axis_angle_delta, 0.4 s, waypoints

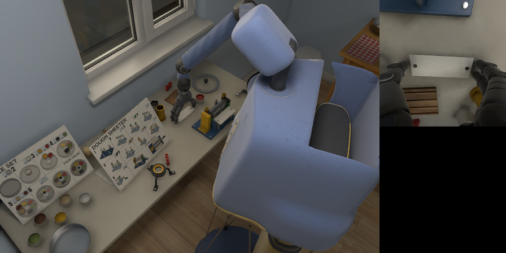R 562 -578 17, 1 1 -100, 37 93 1, 152, tips 0 -91 174, 15 85 176, -15 84 176. Base. Camera 46 692 1523, 23 -60 -77, -94 -35 0

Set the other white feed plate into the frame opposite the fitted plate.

position: -0.2 -0.1 -0.7; rotation: -0.86 0.51 0.01 0.5; gripper: 13.2; thumb: 0.0 0.5 0.3; index: 0.0 -1.2 0.2; middle: 0.0 -1.6 0.2
base: 0.0 0.0 0.0
